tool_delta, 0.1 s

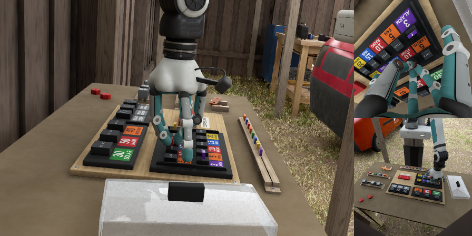R 12 240 742, 0 100 0, -100 0 3, 2, tips 0 -8 146, 90 -29 145, 6 8 147, -5 7 147, -90 -29 145. Base. Camera 1153, 2 26 96, 100 -8 0

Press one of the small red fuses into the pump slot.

R500501503500500500505t500520486i500500500m487485488r513483486l501499501
